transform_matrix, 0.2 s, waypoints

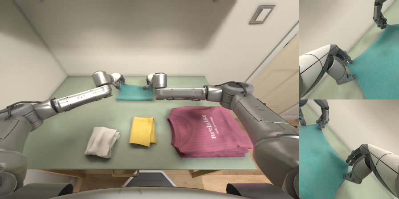R 726 -7 798, 25 0 -97, 92 31 24, 36, tips 14 24 134, 26 78 135, 6 76 136, -12 79 132. L 737 218 797, 25 1 -97, -92 31 -23, 37, tips 14 -24 134, 26 -76 136, 6 -77 136, -11 -78 132. Base. Head 0 49. Camera 134 1 1328, 66 0 -76, 0 -100 0
right matrix: -0.299 0.921 0.249 0.726 0.951 0.309 -0.003 -0.007 -0.080 0.236 -0.969 0.798; gripper: 0.036; thumb: 0.014 0.024 0.134; index: 0.026 0.078 0.135; middle: 0.006 0.076 0.136; ring: -0.012 0.079 0.132
left matrix: -0.295 -0.923 0.247 0.737 -0.952 0.306 0.007 0.218 -0.082 -0.233 -0.969 0.797; gripper: 0.037; thumb: 0.014 -0.024 0.134; index: 0.026 -0.076 0.136; middle: 0.006 -0.077 0.136; ring: -0.011 -0.078 0.132
base: 0.000 0.000 0.000
head: 0.000 0.851

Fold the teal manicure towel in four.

right matrix: -0.300 0.923 0.240 0.727 0.951 0.309 -0.003 -0.007 -0.077 0.227 -0.971 0.799; gripper: 0.053; thumb: 0.014 0.021 0.134; index: 0.022 0.091 0.134; middle: 0.007 0.092 0.134; ring: -0.011 0.082 0.132
left matrix: -0.296 -0.925 0.238 0.737 -0.952 0.306 0.006 0.218 -0.078 -0.225 -0.971 0.797; gripper: 0.048; thumb: 0.013 -0.019 0.134; index: 0.025 -0.085 0.135; middle: 0.007 -0.084 0.135; ring: -0.011 -0.082 0.131
head: -0.003 0.851
